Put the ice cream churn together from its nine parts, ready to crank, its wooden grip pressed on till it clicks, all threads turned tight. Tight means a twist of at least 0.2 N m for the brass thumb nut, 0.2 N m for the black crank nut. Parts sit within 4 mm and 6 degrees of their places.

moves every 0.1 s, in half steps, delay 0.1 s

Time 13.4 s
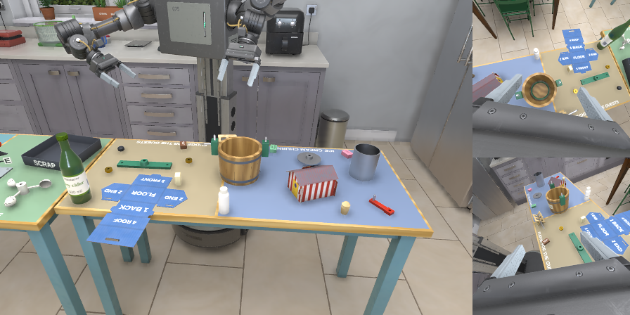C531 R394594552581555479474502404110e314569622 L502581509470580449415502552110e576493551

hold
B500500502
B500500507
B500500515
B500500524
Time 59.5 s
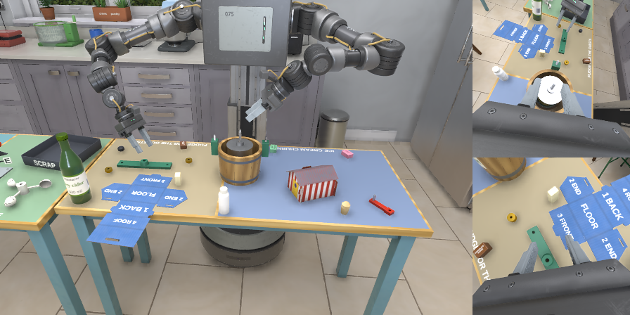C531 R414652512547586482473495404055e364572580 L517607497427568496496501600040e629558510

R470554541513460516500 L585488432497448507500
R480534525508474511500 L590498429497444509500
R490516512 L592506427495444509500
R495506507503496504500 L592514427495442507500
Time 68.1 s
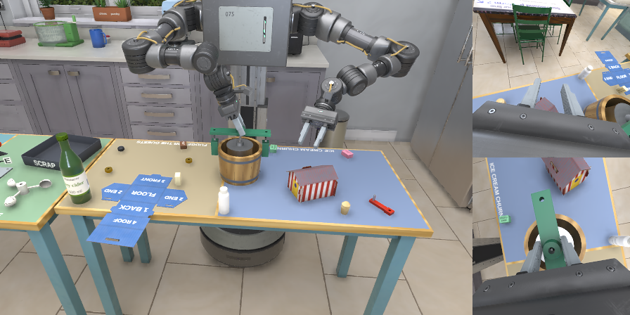C531 R511627504542591498494500400037e422561516 L561618464456557431415500553040e652567535

R500512502
R500514500
R500516500
R500518500
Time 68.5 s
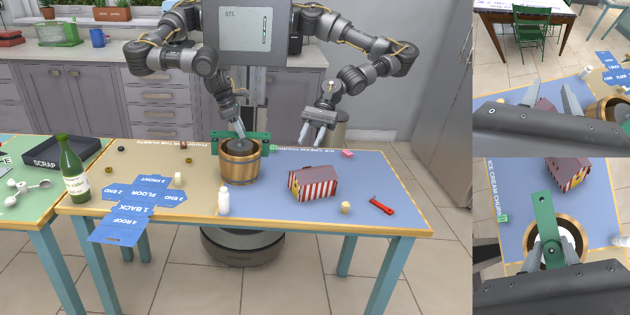C531 R511630504542591498494500400037e422563516 L561618465456557431415500553040e652567535

R500518502
R500516502
R498510500
hold
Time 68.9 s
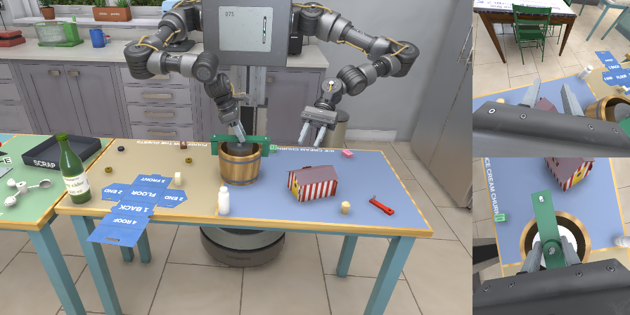C531 R511634504542591498494500400037e423566517 L561618465456557431415500553040e652567535

R498500500
hold
hold
R500502500500498500511
hold
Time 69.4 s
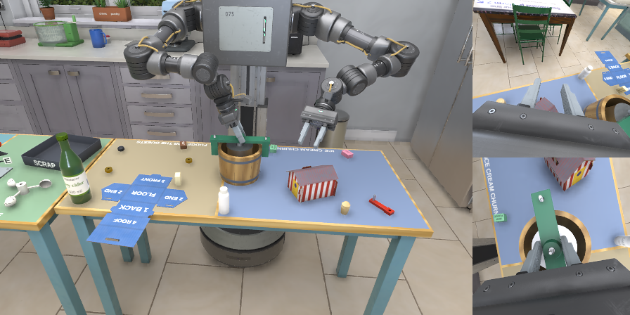C531 R511634504542591498494500400038e422566517 L561618465456557431415500553040e652567535

hold
hold
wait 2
R498490502
R494480501
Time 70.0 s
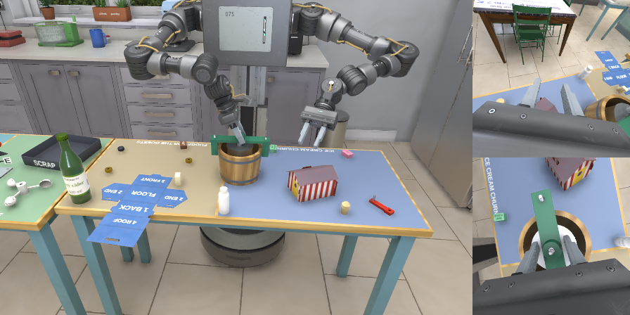C531 R511634504542591498495500400048e422566517 L561618465456557431415500553040e652567535

R484466500500504500500
R470458503500506498500
R448458502497512496500
R426468504495518495500
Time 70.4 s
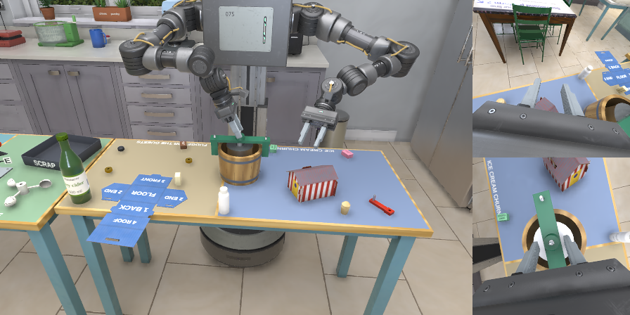C531 R505626504543590495491500400048e416561518 L561618464456557431415500553040e652567535

R405482501493526493500
R391494499490530489500
R386502496490530489500
R383506492490532489500e389506592
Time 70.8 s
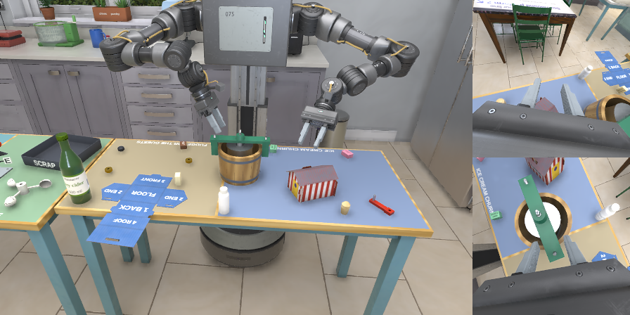C531 R484624504546587481471495404048e394563531 L561618465456557431415500553040e652567535

R382508486492532489500
R382510486490532489500
R385512490491532491500
R384514496491532491500
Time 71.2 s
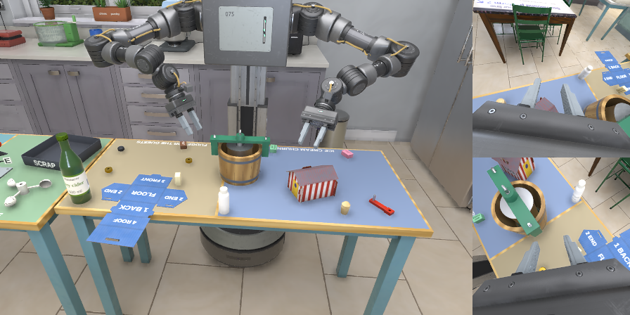C531 R461626501546582466450492414048e374564552 L561618465456557431415500553040e652567535

R383518502490532489500
R384520510490532489500
R385522514490534489500
R385524516490532489500
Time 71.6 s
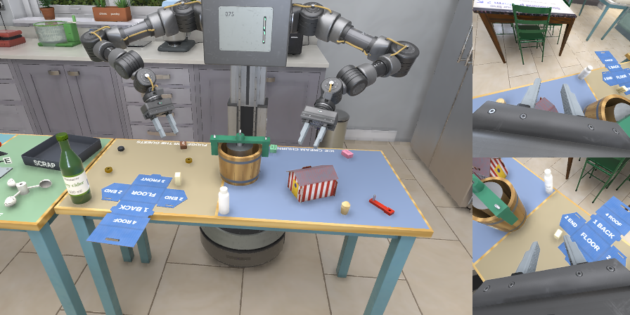C531 R438630503542576451432491428048e362563577 L561618465456557431415500553040e652567535

R385528516491532491500
R387532518491532491500
R390538519490532489500
R392542519490534489500
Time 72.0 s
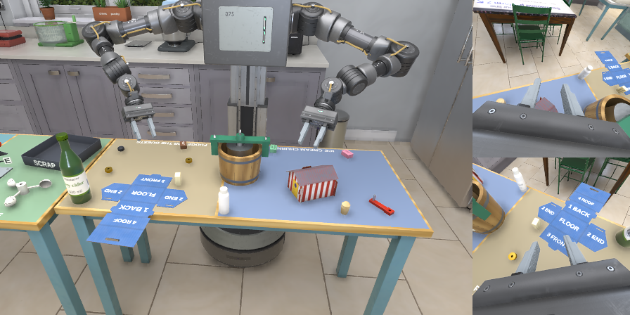C531 R415636506535570438417492445048e357559595 L561618465456557431415500553040e652567535

R393546517488534490500
R395552514489532492500
R397558512491532491500
R402562509490532489500
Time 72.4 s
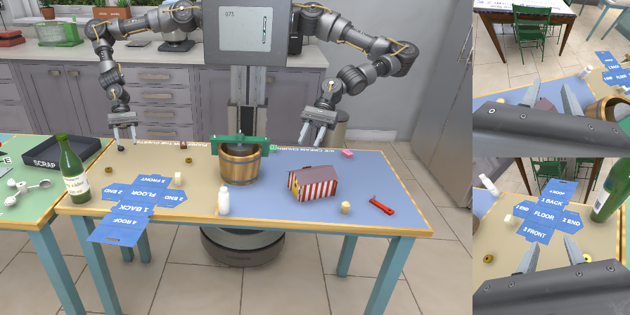C531 R393647509524564426406495466048e357559602 L561618465456557431415500553040e652567535

R410564508491532491500e507532495
R418560507491528493500
R441544501493520495500
R464530502495514497500
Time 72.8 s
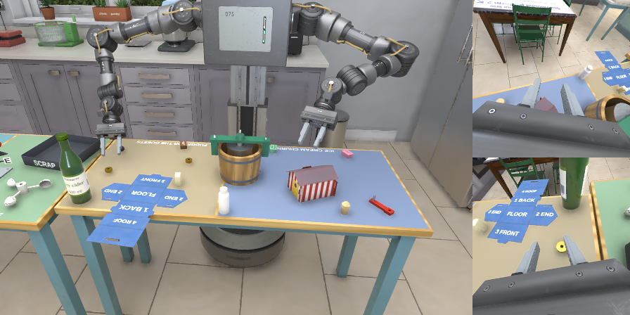C531 R377658511513558420401499483048e358566601 L561618465456557431415500553040e652567535

R484512500498508498500
hold
R500500500
hold
hold
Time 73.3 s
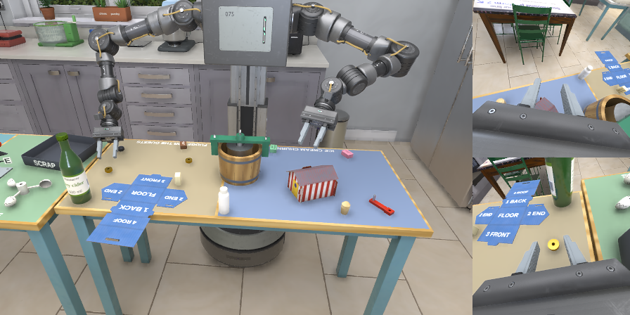C531 R375660511511557419401500487048e359568601 L561618465456557431415500553040e652567535

R501508496
R503516491
R503530483
R501538480
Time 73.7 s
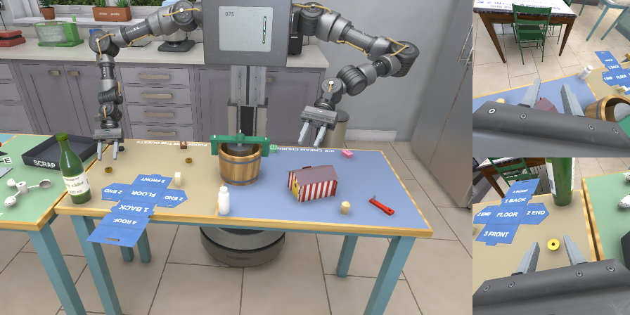C531 R375663509511557419401500487048e360571599 L561618465456557431415500553040e652567535

R503540479
R501534482
R502524488
R501514494
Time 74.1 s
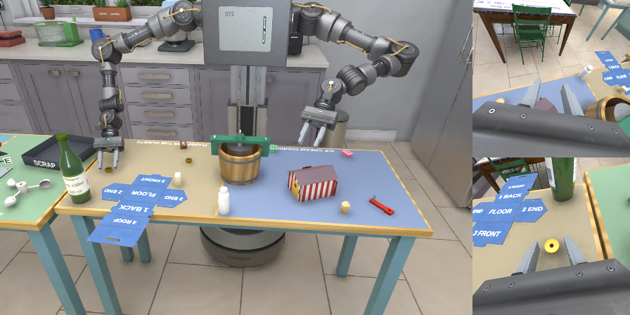C531 R376670505511557419401500487048e363577595 L561618465456557431415500553040e652567535

R500506498
hold
hold
R502500500500500500460
R502500500500500500460
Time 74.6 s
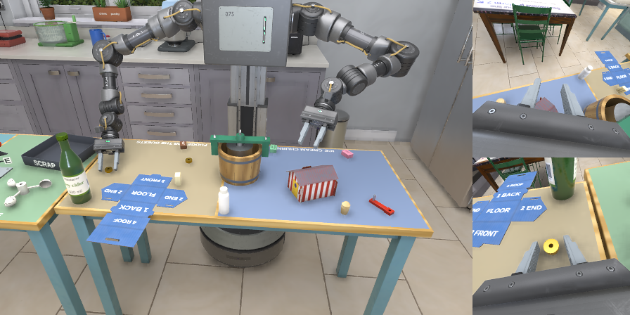C531 R376671505511557419401500487048e363578595 L561618465456557431415500553040e652567535

R500500500500500500460
R500500500500500500460
hold
hold
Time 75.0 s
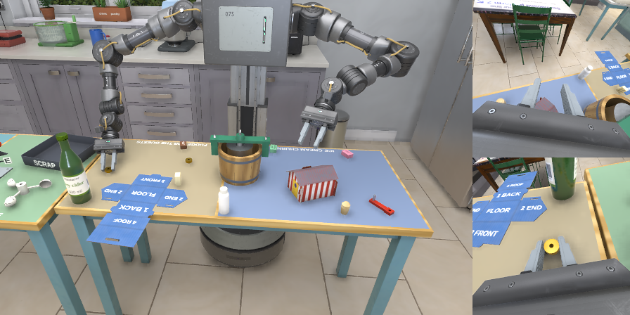C531 R376671505511557419401500487028e363578595 L561618465456557431415500553040e652567535

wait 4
R504484499
R510468500
R526442498500498500500
R542424499500496500500
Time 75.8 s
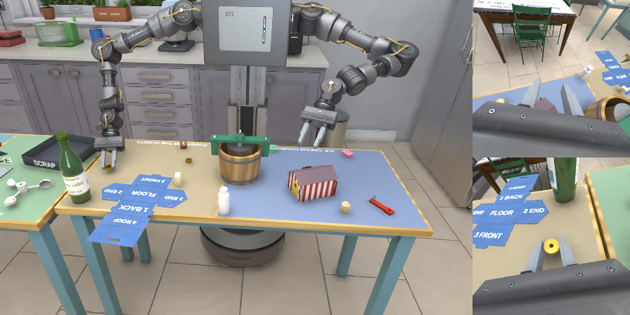C531 R378665505511557419401500487028e361574597 L561618465456557431415500553040e652567535

R560412497500496500500
R574410494500494500500
R583416487500494498500
R586422482500494498500
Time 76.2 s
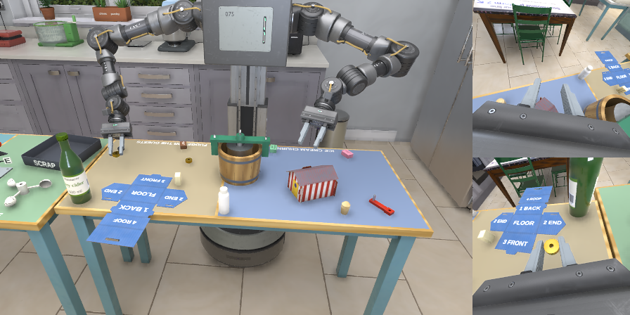C531 R392648504513558419401500483028e358565599 L561618465456557431415500553040e652567535

R589430474500494500500
R594438467500494500500
R599446460500494500500
R599452458e513522443
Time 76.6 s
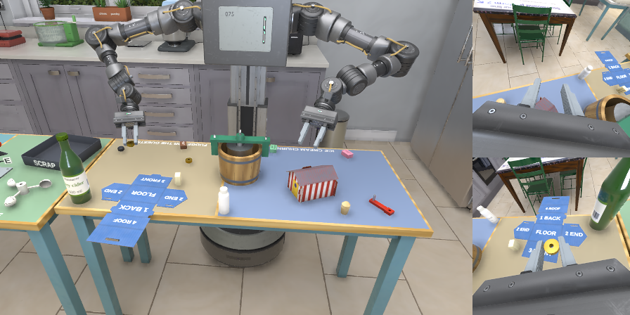C531 R411635498516558420402500480028e359566594 L561618465456557431415500553040e652567535

R603458458500496498500
R607464461500494498500
R612472464500494500500
R612478468500494500500
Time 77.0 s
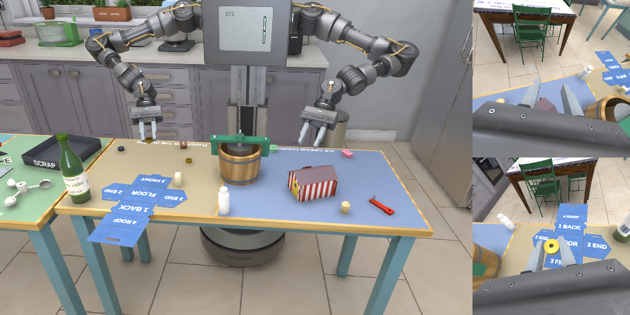C531 R435627489519557420403500476028e364572580 L561618465456557431415500553040e652567535

R613482470500494500500
R615484470500494500500e556534406
R615484470500496500500e563528401
R615486470500496500500
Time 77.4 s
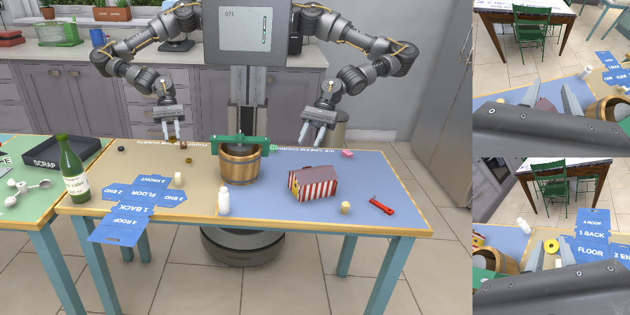C531 R458624483522557421404500473028e375580562 L561618465456557431415500553040e652567535

R616486476500494500500
R615486484500494500500
R613488498500494500500
R611492513
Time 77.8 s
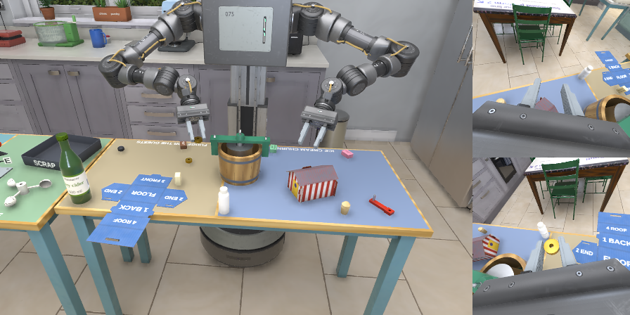C531 R480622480525557422405500469028e391585544 L561618464456557431415500553040e652567535

R610494527500496500500e594526441
R611494537500494500500e604542455
R610498544500494500500e621574485
R613500547500494500500e634602515
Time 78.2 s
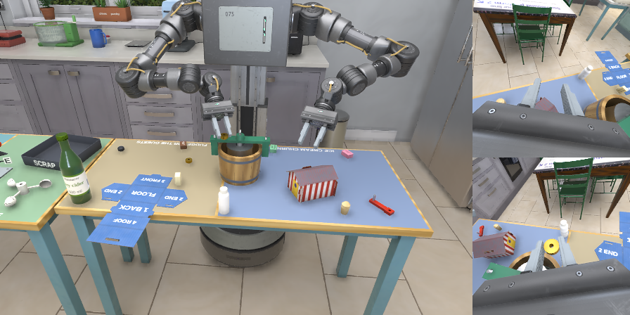C531 R500621486528557423406500466028e411594536 L561618464456557431415500553040e652567535

R610502545500496500500e628584514
R608504542500496500500e613540497
R605508536500496500500e595502475
R596512532500496500500e582486471
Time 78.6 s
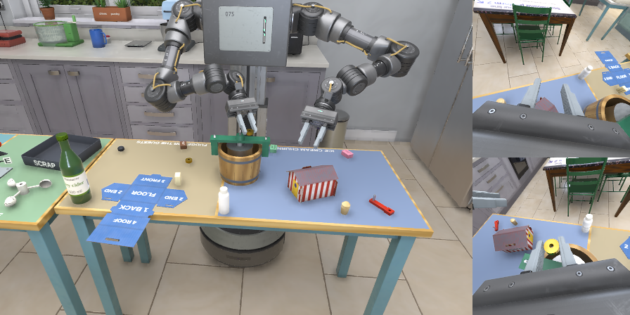C531 R522622495530557424407500464028e435604536 L561618465456557431415500553040e652567535

R570510521500496500500e561482474
R545508515
R519504507
hold
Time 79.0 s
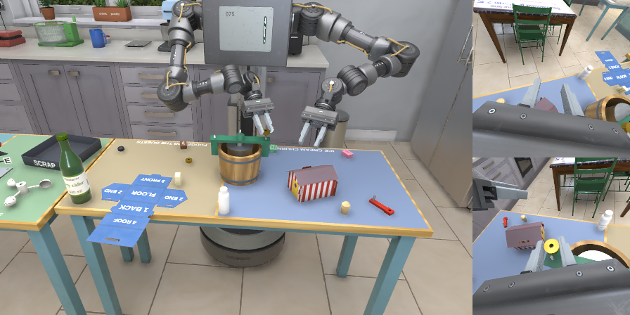C531 R533623498531557424408500462028e444601532 L561618465456557431415500553040e652567535

hold
hold
hold
R499504508
R499510516
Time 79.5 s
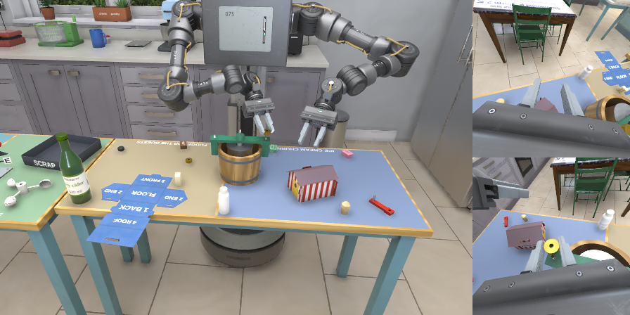C531 R533624498531557424408500462028e444602532 L561618465456557431415500553040e652567535

R497516517
R498518510
R499518504502500500500
R500516502
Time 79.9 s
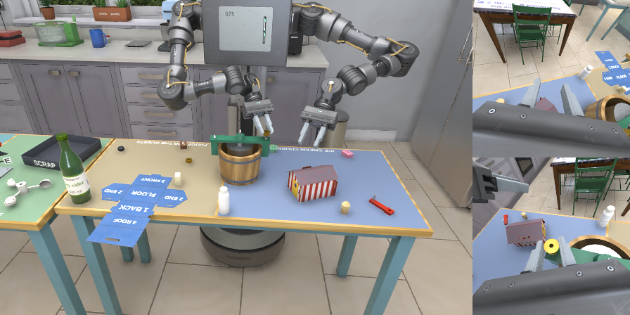C531 R532627501531557424408500462028e444598529 L561618465456557431415500553040e652567535

R500512500
hold
R498502500
R498500500500500500500
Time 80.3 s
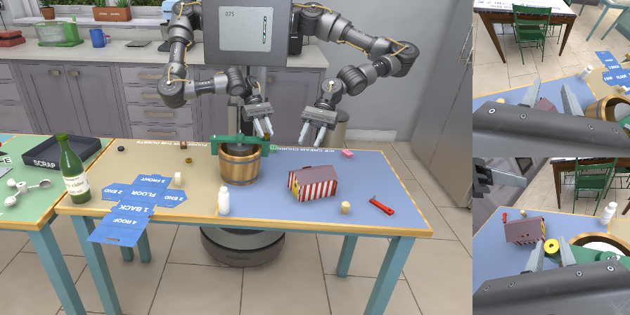C531 R532629501531558425408500462028e444596528 L561618465456557431415500553040e652567535

hold
hold
R498500500500500500512
hold
hold
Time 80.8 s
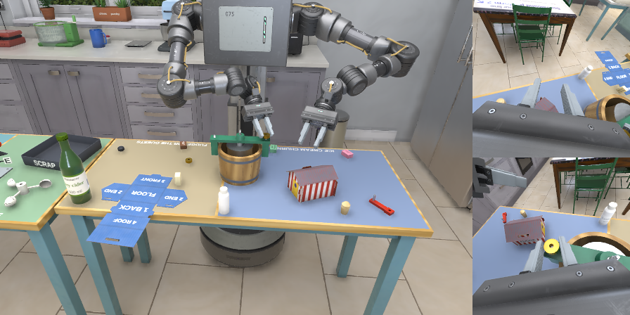C531 R532629501531558425408500462040e444596528 L561618465456557431415500553040e652567535

hold
hold
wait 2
Re491494495
hold
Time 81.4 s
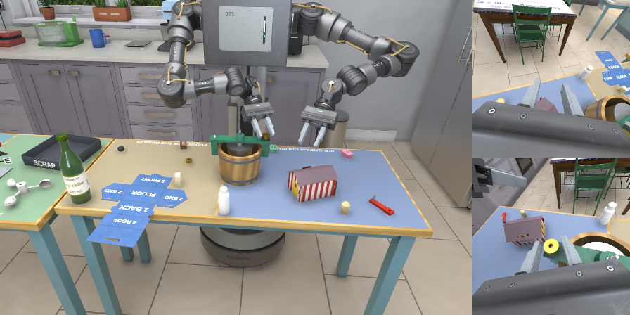C531 R532629501531558425408500462040e443596528 L561618465456557431415500553040e652567535

Re485488492
R500500502
Re487488494
R498494502
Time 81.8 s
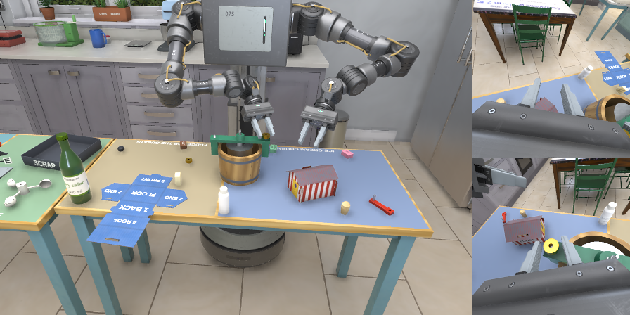C531 R532629501531558425408500462040e441595527 L561618465456557431415500553040e652567535

R497488505
R496474513
R495458517
R495442517e504564554
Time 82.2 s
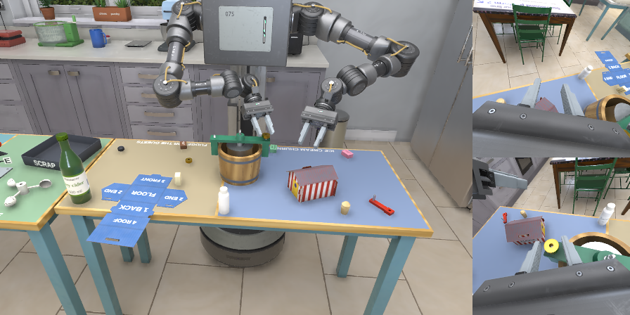C531 R532625502531558425408500462040e440601532 L561618464456557431415500553040e652567535

R494428515
R496414511
R497404507
R498400502
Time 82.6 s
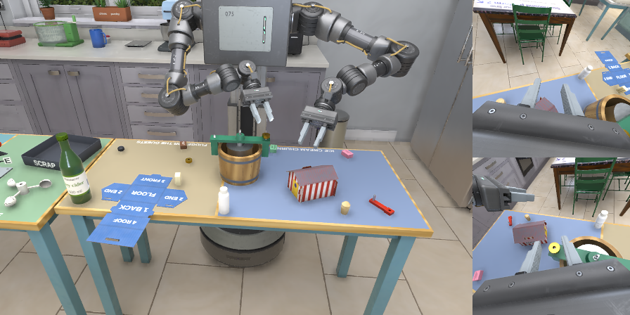C531 R530611505531558425408500462040e447614545 L561618465456557431415500553040e652567535

R500398500e575508513
R502408500
R502420500e554480481
R500450500e529480479
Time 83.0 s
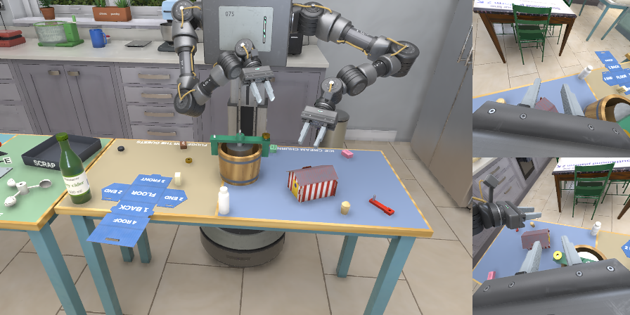C531 R531592505531558425408500461040e460615546 L561618465456557431415500553040e652567535

hold
hold
hold
hold
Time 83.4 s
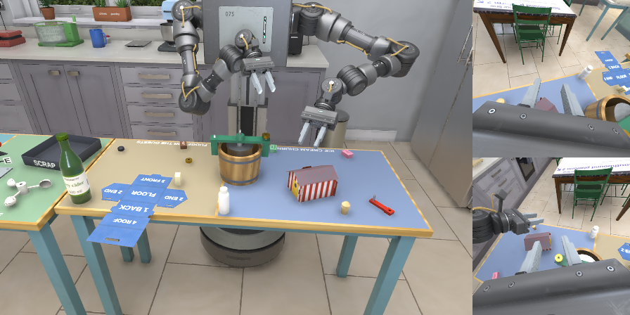C531 R530587505531558425408500462040e461613545 L561618465456557431415500553040e652567535

hold
R506494499494496501500
R514486498485488504500
R524478496475478510500e478480473
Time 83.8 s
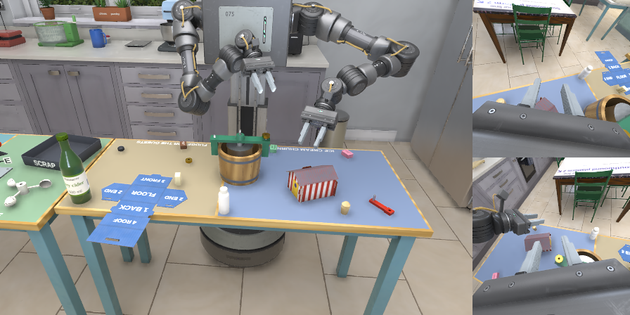C531 R532586505533555423409497459040e460612543 L561618465456557431415500553040e652567535

R536472498466468513500e468468461
R545472505456458519500e458456452
R553478516451450526500e449446445
R555494528448440532500e440432441
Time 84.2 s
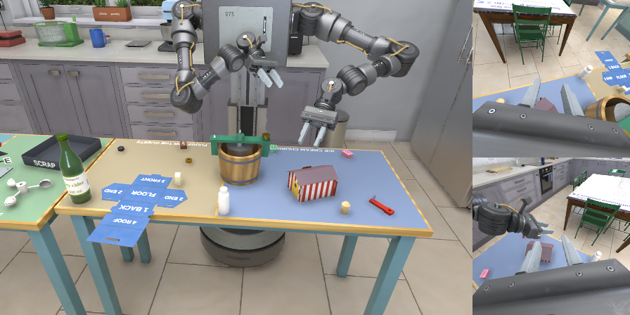C531 R542581507551536422429467438040e453604534 L561618465456557431415500553040e652567535

R549516539450430542500e429422436
R532546548453426550500e422410443
R504578552461422559500e420398444
R469610549470424565500e418386454
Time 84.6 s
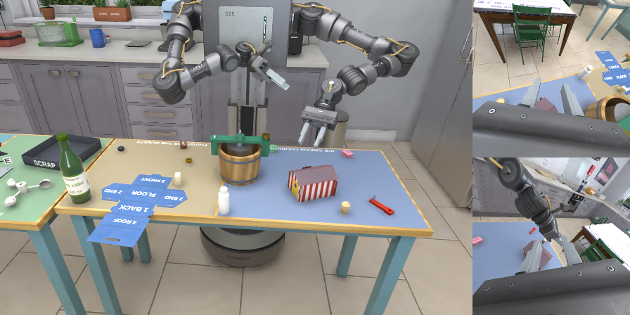C531 R547588515572534439474432431040e439586522 L561618465456557431415500553040e652567535

R425632540481430574500e415372461
R381638529490436580500e418362468
R339630517501446583500e420360480
R305614508511456583500e424362494
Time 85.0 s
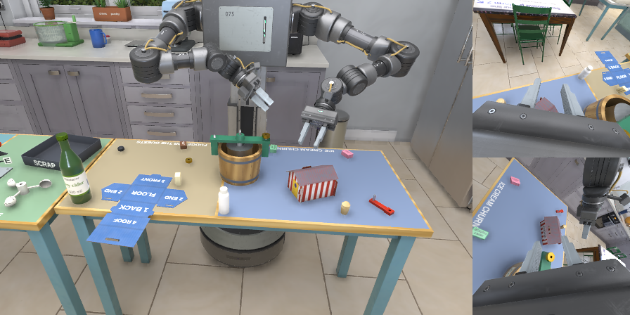C531 R527614521566567466540430441040e422562516 L561618465456557431415500553040e652567535

R286588503516468578500e428366505
R280558504522480574500e439376512
R289532509525490567500e450392520
R308510514525496559500e459410523
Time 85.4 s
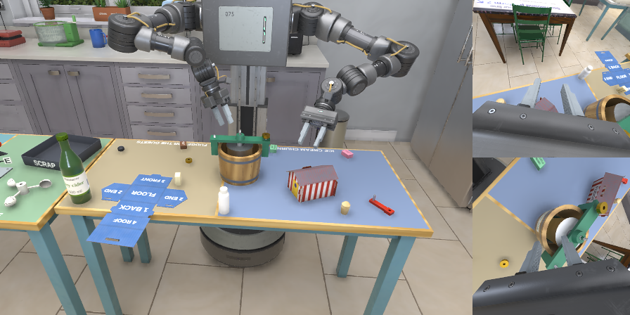C531 R485627522530594485576467443040e409539519 L561618465456557431415500553040e652567535

R335496518524500547500e466428526
R369488518520504537500e473440520
R403488517515504528500e484458515
R443490511509504517500e493474509
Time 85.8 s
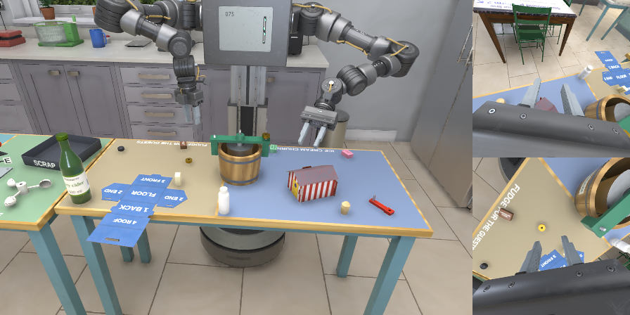C531 R457626525504600498580496440040e402526524 L561618465456557431415500553040e652567535

R475496506
R492498501
R498500500500500502500
hold
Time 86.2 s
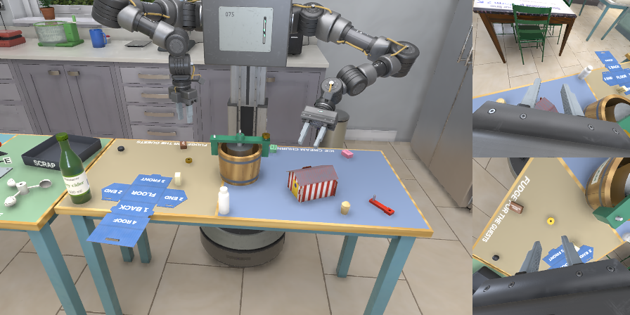C531 R454625526500600500579500439040e401525524 L561618465456557431415500553040e652567535

hold
R500508500500500500507
R500520500
R500540500
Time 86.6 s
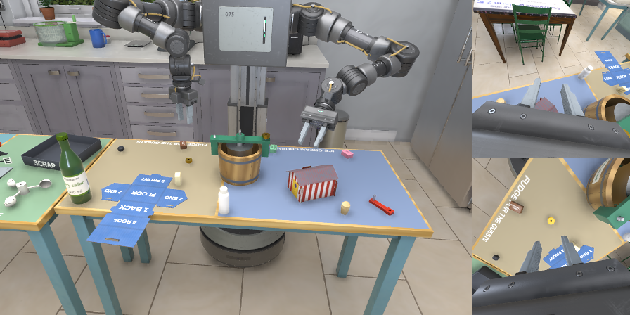C531 R454627526500600500579500439047e402527524 L561618465456557431415500553040e652567535

R500556500
R500572502
R500580500
R500584500e508572497
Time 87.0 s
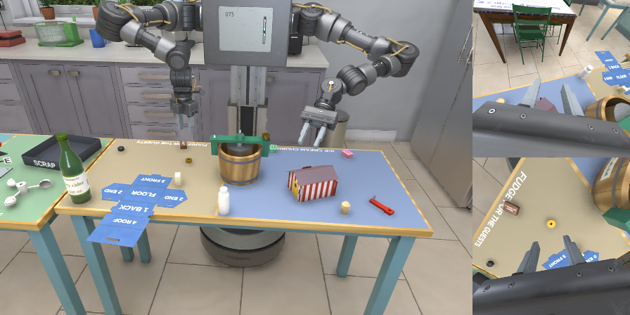C531 R454643526500600500579500439047e403539522 L561618465456557431415500553040e652567535

R500586500e508566497
R500578502
R498568502
R500548500
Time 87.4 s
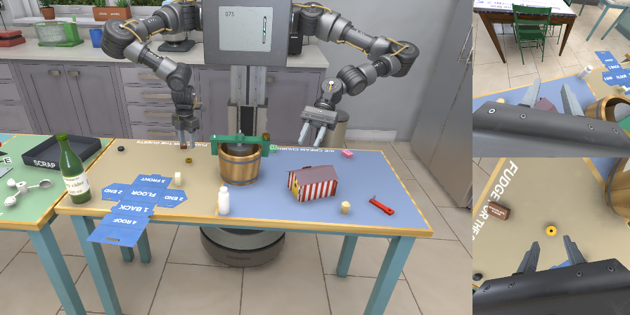C531 R454656526500600500579500439047e404551522 L561618465456557431415500553040e652567535

R500532500500500500500
R500514500
hold
hold
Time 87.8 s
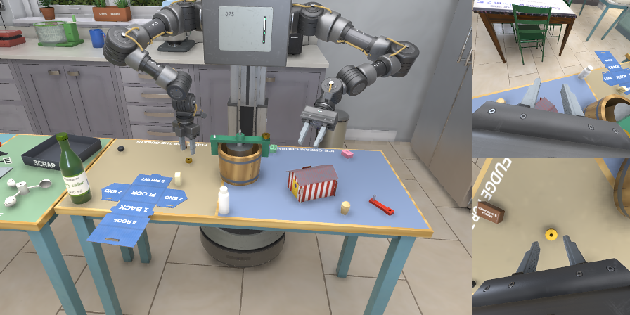C531 R454660526500600500579500439047e404555522 L561618465456557431415500553040e652567535

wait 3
L496500501502498502500
L490498502503498506500
L484496502505498509500
L479496505508498513500
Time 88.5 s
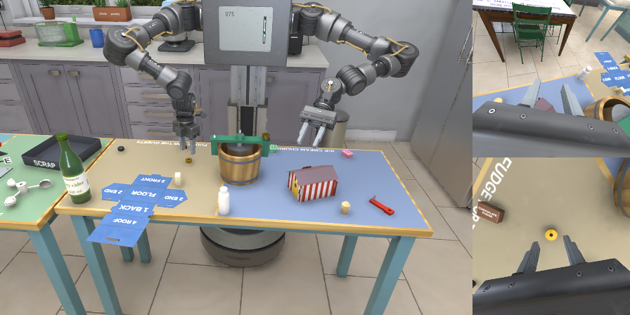C531 R454660526500600500579500439047e404555522 L559618465455557431415496552040e652567534

L471496507510496515500e489494483
L465494508515496518500e486492478
L459492510518496522500e482492476
L454492513522494525500e484494476
